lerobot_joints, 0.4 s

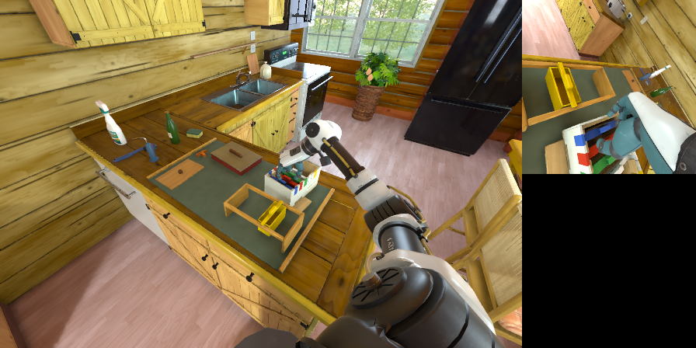R joints 23 57 85 83 -83 -57, 474 -486 1000, 10 -7 -99, 60 80 1, 29, tips 15 16 124, 15 77 125, 6 43 74, -10 41 66, -21 39 60. Torso joints 406. Base. Head -36 40. Camera 64 -57 1518, 61 -45 -65, -59 -81 0
{"j1.pos": 22.8, "j2.pos": 56.5, "j3.pos": 84.8, "j4.pos": 82.5, "j5.pos": -83.0, "j6.pos": -57.1, "grip.pos": 30, "thumb_x.pos": 14.9, "thumb_y.pos": 16.3, "thumb_z.pos": 124.2, "index_x.pos": 14.9, "index_y.pos": 77.5, "index_z.pos": 125.5, "middle_x.pos": 6.5, "middle_y.pos": 43.1, "middle_z.pos": 74.2, "ring_x.pos": -9.8, "ring_y.pos": 40.6, "ring_z.pos": 65.6, "little_x.pos": -21.0, "little_y.pos": 39.4, "little_z.pos": 59.6, "t1.pos": 406.1, "forward.pos": 0.0, "left.pos": 0.0, "turn_left.pos": 0.0, "pan.pos": -36.2, "tilt.pos": 40.1}

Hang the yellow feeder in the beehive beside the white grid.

{"j1.pos": 20.1, "j2.pos": 57.6, "j3.pos": 90.3, "j4.pos": 89.9, "j5.pos": -87.6, "j6.pos": -69.0, "grip.pos": 30, "thumb_x.pos": 15.0, "thumb_y.pos": 16.0, "thumb_z.pos": 124.2, "index_x.pos": 15.0, "index_y.pos": 76.9, "index_z.pos": 125.5, "middle_x.pos": 6.5, "middle_y.pos": 43.2, "middle_z.pos": 73.7, "ring_x.pos": -9.8, "ring_y.pos": 40.7, "ring_z.pos": 65.2, "little_x.pos": -20.7, "little_y.pos": 39.4, "little_z.pos": 59.8, "t1.pos": 406.1, "forward.pos": 0.0, "left.pos": 0.0, "turn_left.pos": 0.0, "pan.pos": -36.1, "tilt.pos": 40.1}
